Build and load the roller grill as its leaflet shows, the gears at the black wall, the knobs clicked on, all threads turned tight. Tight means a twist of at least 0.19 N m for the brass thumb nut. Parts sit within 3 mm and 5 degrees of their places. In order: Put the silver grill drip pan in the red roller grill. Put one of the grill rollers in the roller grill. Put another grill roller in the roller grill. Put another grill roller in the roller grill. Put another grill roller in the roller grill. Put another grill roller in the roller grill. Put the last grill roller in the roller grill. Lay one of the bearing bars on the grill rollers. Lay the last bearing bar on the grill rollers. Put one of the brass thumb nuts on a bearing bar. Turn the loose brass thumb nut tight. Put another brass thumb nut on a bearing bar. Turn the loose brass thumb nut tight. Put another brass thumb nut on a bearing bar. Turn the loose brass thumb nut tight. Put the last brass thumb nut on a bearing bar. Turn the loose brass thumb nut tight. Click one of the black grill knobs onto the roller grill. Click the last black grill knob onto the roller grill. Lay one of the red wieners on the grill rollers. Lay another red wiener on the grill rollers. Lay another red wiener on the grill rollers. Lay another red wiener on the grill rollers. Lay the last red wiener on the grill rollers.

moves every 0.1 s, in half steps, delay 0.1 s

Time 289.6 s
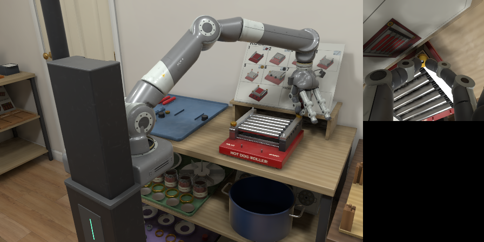C523 R617625553504600505518504402005t500485676i530625657m500513678r470625657e518542537

R497508505503614505500
R497508505503612505500
R495508507506612507500m500500501
R495508507506614507500
R499508506504614507500
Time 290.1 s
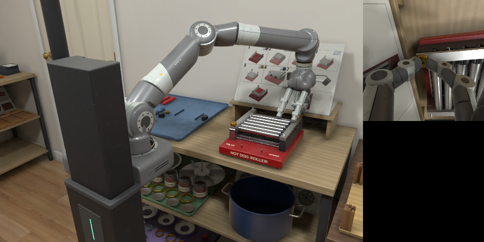C523 R617625553504600505423506437005t500485676i530625657m500513678r470625657e516548545

R500510508503612505500m500500501
R500508510503604505500
R501502512503566503500m500499501
R501494506500516500500t500501499
R500494502500456498500
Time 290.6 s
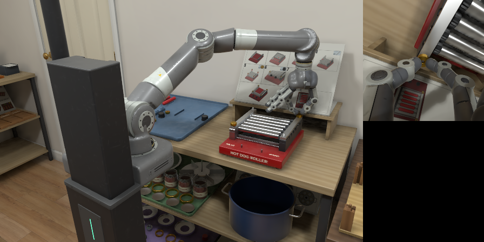C523 R616625553503600504403502523006t500484676i530625657m500514679r470625657e516555552

R500496500499412496500t500500499
R502498500497394495500m500499499
R502500498496390493500m500499499
R500498500497388495500
R502498498497390495500m500498498e505480474
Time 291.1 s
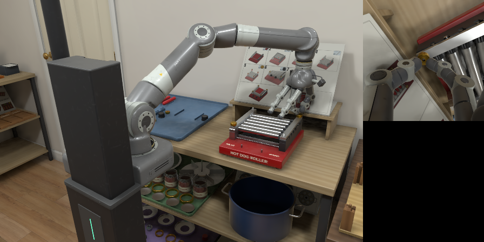C523 R617624554503600505414505449007t500485675i530625657m500515679r470625657e516548546

R502500500497390495500m500499499
R500500500497390495500
R500498500497392495500
R500500500497394495500
R502500502497394495500
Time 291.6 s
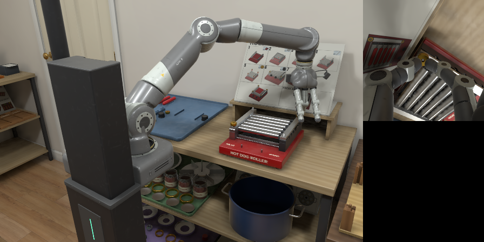C523 R617624553503600505503505400005t500485675i530625657m500512677r470625657e517543539

R500500502497394495500
R500498500497408497500
R500500500500450498500
R500500500500486500500
hold
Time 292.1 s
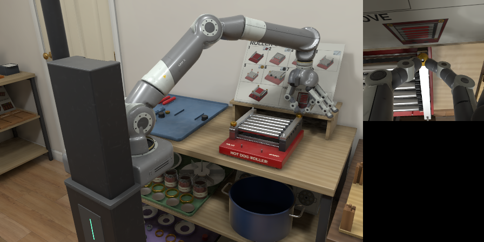C523 R617624553504600505576501435005t500485675i530625657m500512677r470625657e519540532

hold
R500512500500506500500
R498524500500510500500
R498528500500516502500m500501501
R496532501501528504500
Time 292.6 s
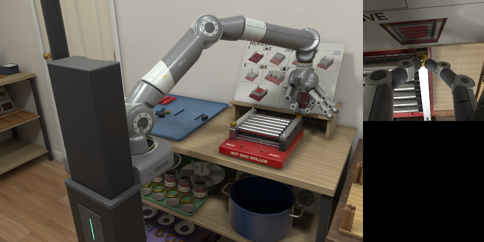C523 R618625553504600505574500433003t500485675i530625657m500511676r470625657e519540533

R496534501503558505500m500503503
R494534501504586507500t500500501m500503504
R495532503504598509500m500504505
R497530503502600508500
R495530503502602508500
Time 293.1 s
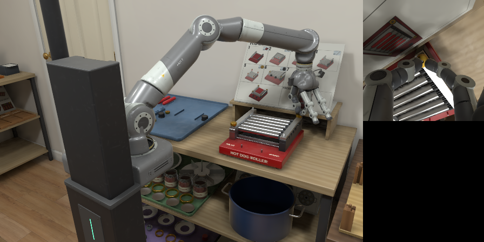C523 R617625553504600506524504403003t500486675i530625657m500512677r470625657e518542537

R493532506504602507500e494528540
R493532508504602509500t500500501
R494532509504600509500m500504503
R496530509502600508500m500503503
R499530504502594508500t500498502
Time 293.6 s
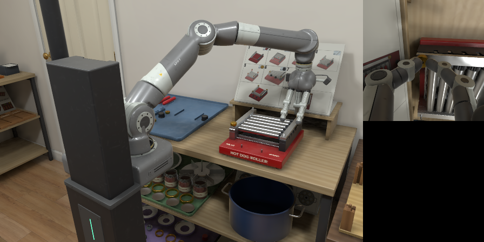C523 R617625553505600506435507425006t500486675i530625657m500515679r470625657e516547544

R500530502501558506500
R502530500499522504500t500496503m500495499
Rm500493498
Rt500494504m500492497
R500528498497502505500t500493504m500491496
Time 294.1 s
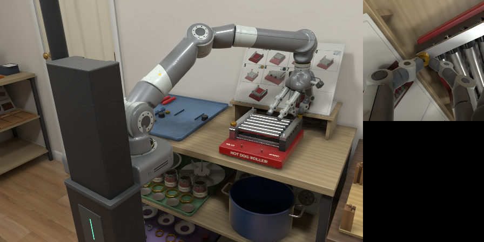C523 R616625554505600506408507461008t500488674i530625657m500519681r470625657e515550548

R502528498499514504500m500490495
R502530498499526504500t500493504m500490495
R502530498499520504500t500492504m500490495
Rt500492504m500490496
R503530495497504505500t500491505
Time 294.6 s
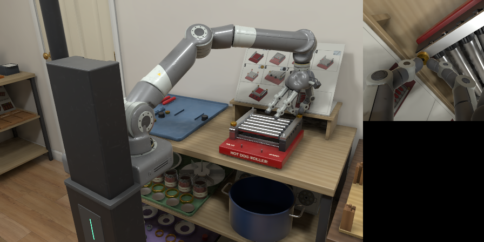C523 R616625554506600506404507472005t500487675i530625657m500515678r470625657e514550549

R505530495497502505500m500491497
Rt500491504
R505532495497504505500m500492498
R505532495499516504500t500490504m500492498
R505532497499526504500
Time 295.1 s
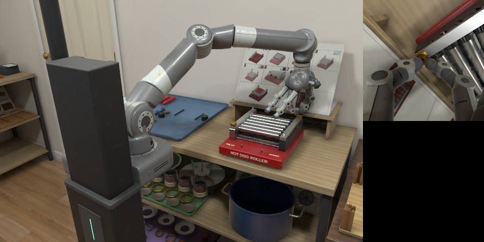C523 R616625554505600506403506475003t500486676i530625657m500513677r470625657e515551549

R505532497497520505500t500490504
hold
R507532494498504502500m500494499
hold
Rt500490504
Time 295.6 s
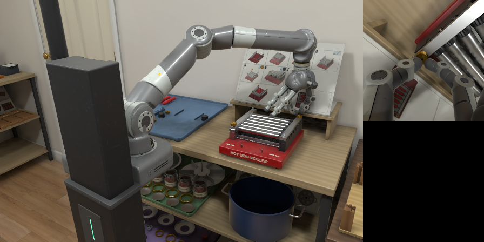C523 R615625554505600506401506485003t500485676i530625657m500511677r470625657e514551550

R507532494497504505500m500495500
R507532494497516505500m500496500
R507532496499528504500
R507532496498522502500
Rt500491503m500497500
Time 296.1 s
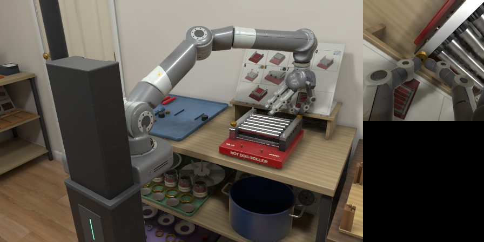C523 R616625554504600506400505497003t500484676i530625657m500511677r470625657e515552551

hold
Rm500498500
R507530494t500488502m500502500
R507516494t500478502m500513501
R507502494498500502500t500473501m500519501
R503488493498492502500t500474501m500521501
R496476491498478502500t500493499m500513500
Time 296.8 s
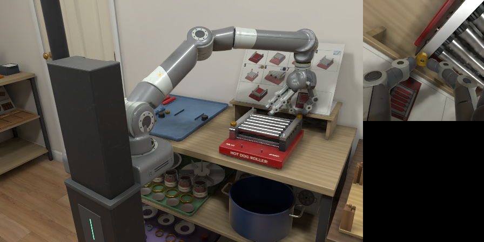C523 R616625554504600505400504498026t500470677i530625657m500519678r470625657e515553550

R491474486496456501500t500501499m500503500
R488478480494440501500t500509499m500498500
R486480481494436501500t500508499
R488482480494440501500m500498500
R492486481496454501500
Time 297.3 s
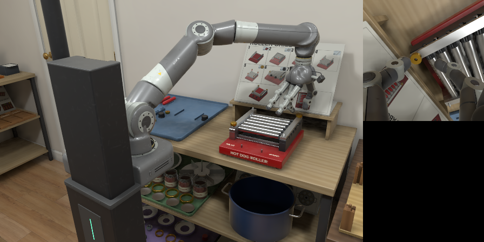C523 R613619549501600502410502456040t500466676i530625657m500529678r470625657e514546546

R493490487498470500500
R497496495498486500500t500501500
hold
hold
hold
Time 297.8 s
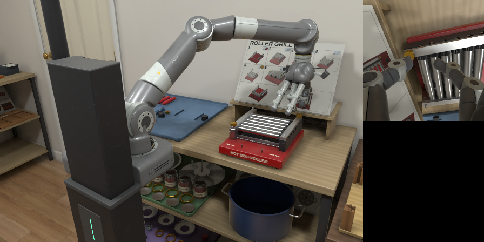C523 R612617547500600500424500435036t500469676i530625657m500529678r470625657e513543543

R485500505500494500500
R470500513500486500500
R449500521500476500500
R431502529500466500500
R412502537500458500500
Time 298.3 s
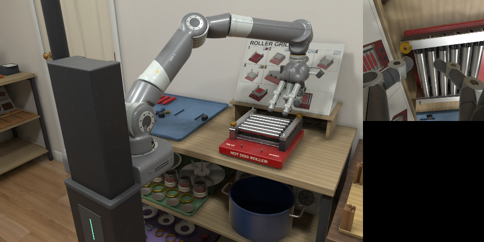C523 R606617550500600500432500427036t500469676i530625657m500528678r470625657e507538544

R397502542498452500500
R391504546498448500500
R390508548498446502500
R392510548498446502500
R391510546498448502500
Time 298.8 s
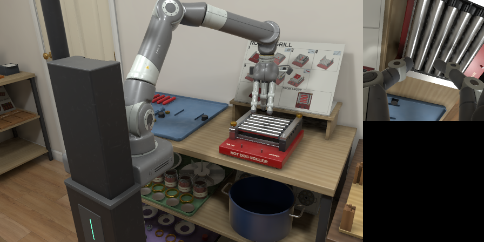C523 R579618562501600500472501404036t500469676i530625657m500528678r470625657e485523542

R389512546498448502500e436466471
R391514546500446502500e442470469
R391514546500446502500
R393516545498448500500
R391518546498448500500
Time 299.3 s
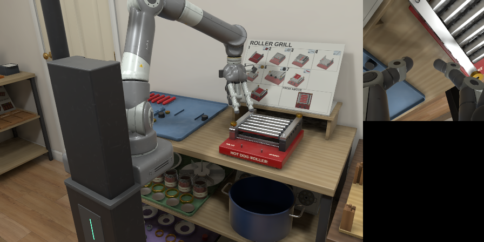C523 R549622575500600501523500403036t500469676i530625657m500528678r470625657e467514534

R391520546500448502500
R393520543500448502500
R393520545500448502500
R391522546500448502500
R391522546500448500500
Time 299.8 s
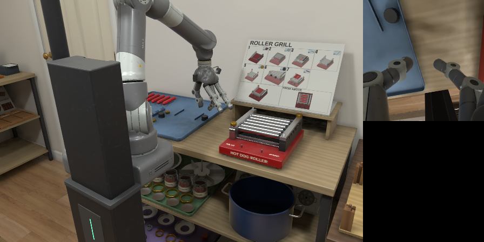C523 R519627588500600500568500426036t500469676i530625657m500528678r470625657e459510526

R393524545500448500500
R391524546500448502500
R393526545500448502500
R393526545500450502500
R395524545500450502500
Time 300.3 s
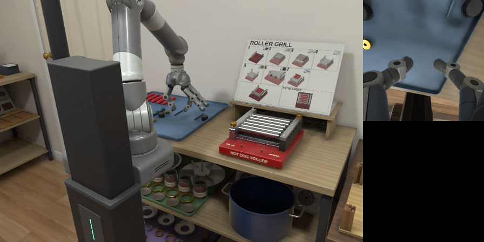C523 R489634602500600500595500469036t500469676i530625657m500528678r470625657e453510528

R399524542500450502500
R411522535502456502500
R427516530502466502500
R449512521500476500500
R468508515500484500500
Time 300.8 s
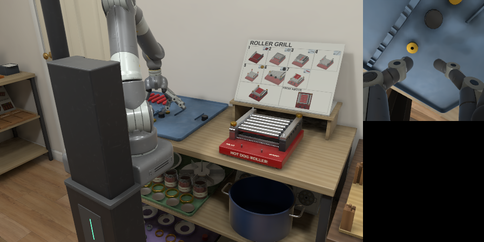C523 R464640613500600500599500511036t500469676i530625657m500528678r470625657e447514534

R485504507
R496500501502498502500
hold
hold
R502510500
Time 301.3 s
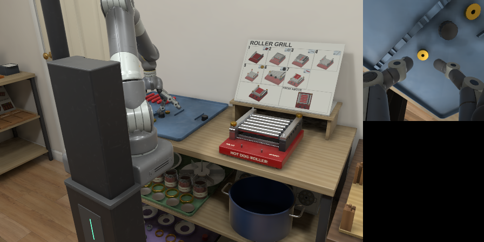C523 R459641615500600500598500519036t500469676i530625657m500528678r470625657e445515536

R502524498
R502534500
R500538500
R500534500e490512519
R500524498
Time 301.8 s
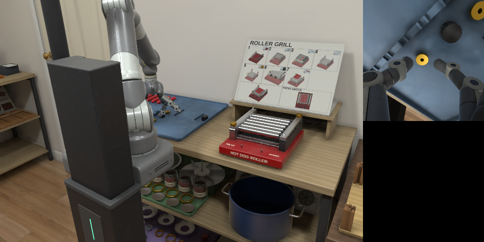C523 R460648615500600500598500519036t500469676i530625657m500528678r470625657e445517539

R500512498
hold
hold
Rt500505500m500496500
hold
Rm500496500
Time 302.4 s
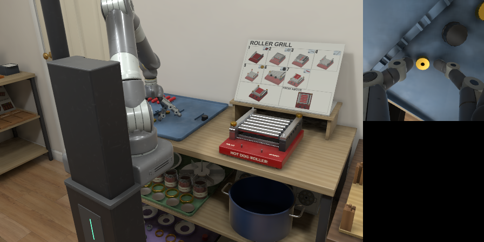C523 R459651615500600500598500519035t500470676i530625657m500528678r470625657e444518541

Rt500505500m500496500
Rt500504500m500496500
Rt500505500m500496500
Rt500505500m500496500
Rt500502499m500497499
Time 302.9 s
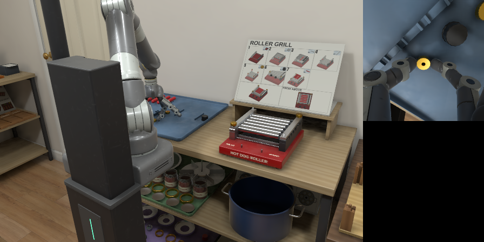C523 R459651615500600500598500519023t500476676i530625657m500522678r470625657e444518541

Rt500506498i500497503m500491497r500495504
Rt500510496i500493506m500484494r500493506
Rt500511496i500491508m500483494r500493506
Rt500511496i500492506m500483494r500492506
Ri500492506r500492506
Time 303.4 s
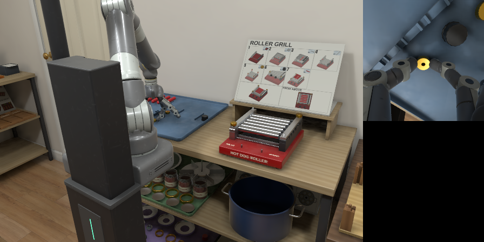C523 R459651615500600500598500519020t500477675i530618663m500520677r470618662e444518541

Ri500493505r500492506
Ri500497502r500492505
R502492500r500492505
R504476499i500501499r500492505
R517462486500492500500r500492505
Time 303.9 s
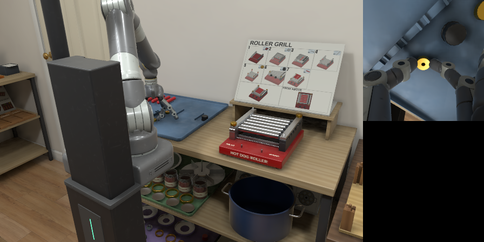C523 R460650615500600500598500519019t500477675i530606672m500520677r470606671e444518541

R542458467500480500500r500493504
R567458449500470500500
R583460437498462500500
R590462432498458500500
R593464429498458500500
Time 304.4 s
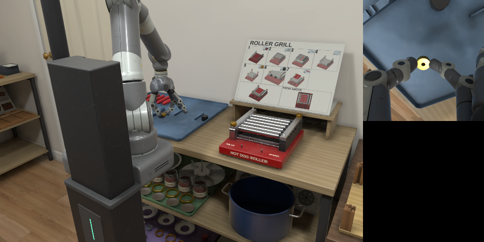C523 R475639602500600500590500543019t500477675i530603674m500520677r470598675e452511528

R593466427500458500500
R593468429500458498500r500498500
R593470429498458498500
R593470429498458498500
R595470429498458498500r500498501
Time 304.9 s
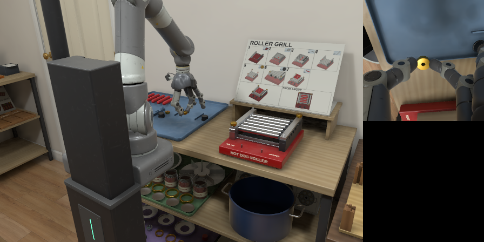C523 R500630582500600501566500576019t500477675i530603674m500520677r470596675e460505512

R595472429498456498500
R593474429498456500500
R595474429498458500500
R597474428498458498500
R595476429498456498500
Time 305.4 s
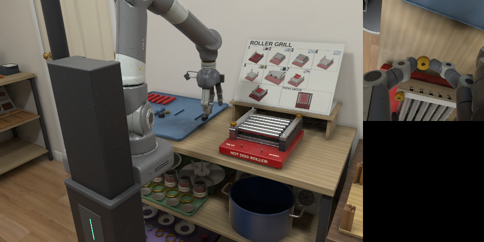C523 R526622561499600501530500596019t500477675i530603674m500520677r470594676e464504503

R595480429498456498500
R597482426500456498500
R597484426500456498500
R595486429500456498500e533510532
R595492427498456500500
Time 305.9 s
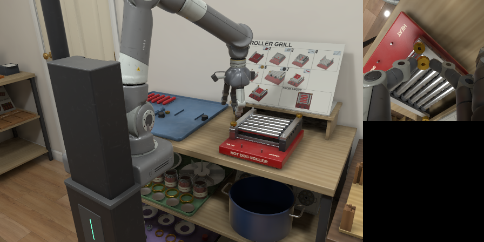C523 R552617540499600501488499599019t500477675i530603674m500520677r470594676e469505505

R597496428498456498500
R597500426500456498500
R595506427500456498500
R588514432500460498500
R576522443500466498500
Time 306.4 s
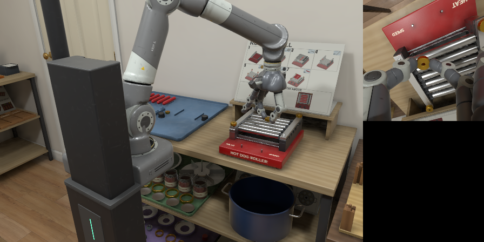C523 R578617520499600500448500586019t500477675i530603674m500520677r470594676e485510513

R554526458500474498500
R530528477500486498500
R510522492500494498500
R502510498
hold
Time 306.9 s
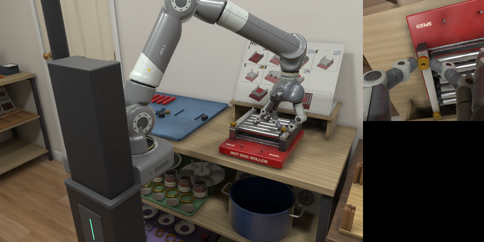C523 R588624512499600500435500576019t500477675i530603674m500520677r470594676e498516514

hold
R500498502500500498500
R500500500
R500506500
R500512500
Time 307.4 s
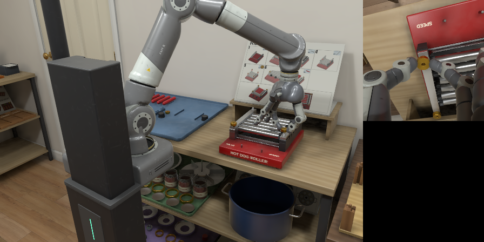C523 R588624512500600499435500576019t500477675i530603674m500520677r470594676e497516514

R500516500
R500514500
R500508500
hold
hold
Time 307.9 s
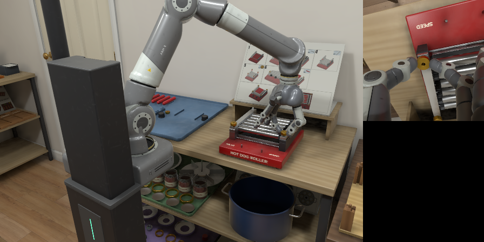C523 R588627512500600499435500576019t500477675i530603674m500520677r470594676e499516515

R500502502502516500500t500512496m500482493
R500502502502538500500e497506517
R501502504500570500500m500481493
R501502504498596500500
R500500502500606500500
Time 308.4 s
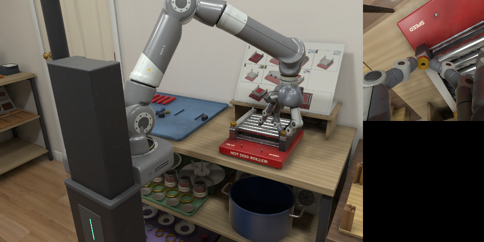C523 R588627512500600500469500595019t500477675i530603674m500519677r470594676e498517518

R500502502500608500500m500483493e498514539
R502502502500612500500
R502500502500614500500
R502500502500614500500e500526549
R502502502500612500500
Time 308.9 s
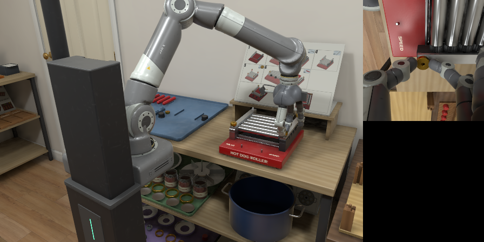C523 R588627512500600500569500573019t500477675i530603674m500519677r470594676e498521528

R502502500500614500500e501534555
R502500500500614500500
R500500500500614500500e504544558
R500500500500614500500
R500502500500614500500
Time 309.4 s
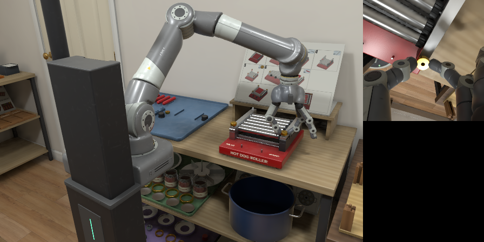C523 R588627512500600500596500472019t500477675i530603674m500519677r470594676e499531543

R500502500500614500500e510560555
R500500500500614500500
R500500500500612500500e514568548
R500500500502612500500
R500500500500614500500
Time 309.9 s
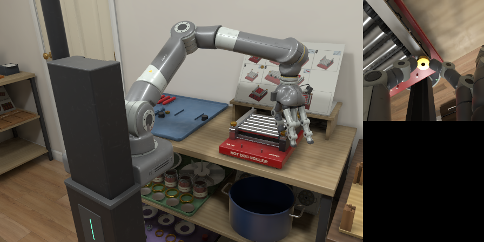C523 R588627512500600500519500402019t500477675i530603674m500519677r470594676e502548558

R498500500500614500500e517576533
R498502500500614500500
R498500500502614500500
R500500500502614500500e524574515
R500500500500614502500
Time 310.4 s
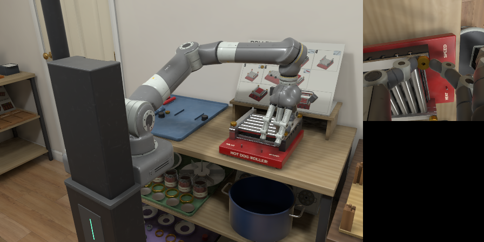C523 R588627512501600500415501447019t500477675i530603674m500520677r470594676e507572567

R498500502500610502500
R498502502502574500500
hold
R500500500
R500500500500498502500
